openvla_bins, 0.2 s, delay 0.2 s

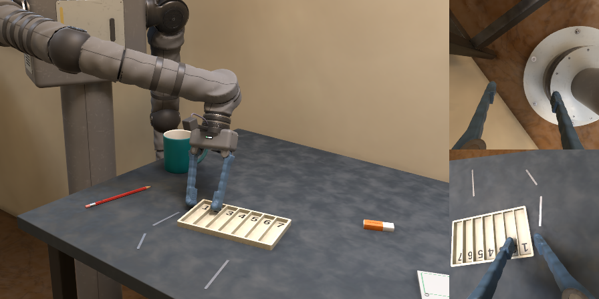R -45 114 1182, -15 98 -9, -90 -10 42, 45. L -174 468 1906, 3 97 25, -99 7 -15, 124. Camera 1393, 3 -94 -35

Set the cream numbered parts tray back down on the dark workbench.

128 111 122 128 128 128 93 128 128 128 128 128 128 255
